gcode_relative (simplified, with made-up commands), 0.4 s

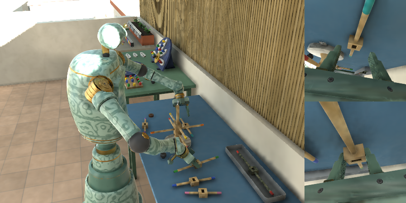R 530 -172 39, 56 29 -77, -46 89 0, 39. L 489 322 70, 17 -62 -77, 96 27 0, 60. Base. Camera 376 -1483 1058, -5 90 -44, 100 4 -3

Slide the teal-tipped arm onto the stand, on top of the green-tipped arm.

T1 G91 G1 X-14.0 Y35.8 Z81.7 A-0.4 B0.1 C-2.2 S29.0
